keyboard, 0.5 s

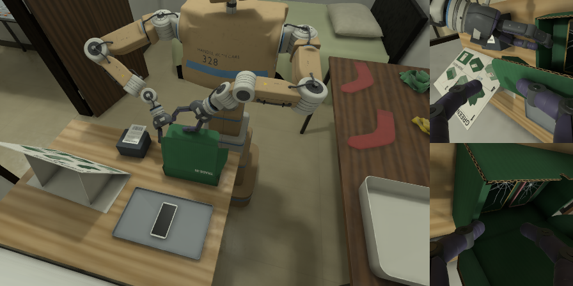R -182 794 600, 43 67 -60, 88 -45 13, 41, tips 0 -28 146, 0 30 147. L -135 643 588, -74 66 8, 63 73 -27, 39, tips 0 25 145, 0 -30 147. Base. Camera 895, 0 79 61, 100 0 0

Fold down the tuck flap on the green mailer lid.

R> z15 thumb 0 -3 0 L> a3 f34 s14 z11 thumb 0 5 1
